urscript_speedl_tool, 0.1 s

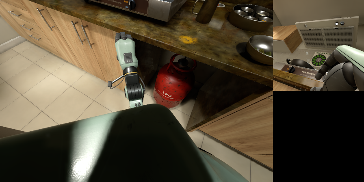R -83 307 477, -23 19 95, 0 -98 19, 10, tips 19 35 149, 21 77 150, 8 52 89, -13 48 79. Base. Head 76 58. Camera 1129, 0 85 53, 100 0 0

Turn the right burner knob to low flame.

speedl(in_tool([0.031, 0.081, 0.016, -0.17, -0.04, 0.49]), a=5)
rq_move(232)
set_thumb([0.000, 0.000, 0.000])
set_index([0.000, 0.000, 0.000])
set_middle([0.000, 0.000, 0.000])
set_ring([0.000, 0.000, 0.000])
set_base([0.000, 0.000, 0.00])
set_head([0.00, 0.00])
